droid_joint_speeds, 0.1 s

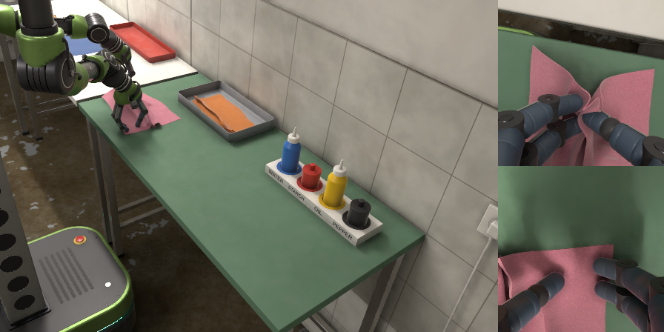R joints -48 -10 84 -40 -54 -109, 347 -13 17, 1 0 -100, -100 9 -1, 25, tips 0 -23 146, 12 19 146, -12 19 146. L joints -9 -16 97 -13 -42 -160, 410 183 58, -1 0 -100, 100 8 -1, 0, tips 0 10 143, 12 -7 143, -12 -2 147. Torso joints 804. Base. Camera -189 -1252 845, 53 61 -59, 79 -61 8

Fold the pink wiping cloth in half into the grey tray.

[-0.16, -0.06, 0.06, -0.03, -0.09, 0.14, 0.81, 0.000, 0.012, 0.005, 0.000, 0.000, 0.000, 0.000, 0.011, 0.005, 0.00, 0.01, -0.01, 0.00, 0.00, -0.01, 1.00, 0.000, 0.000, 0.000, 0.000, 0.000, 0.000, 0.000, 0.000, 0.000, 0.000, 0.000, 0.000, 0.00]
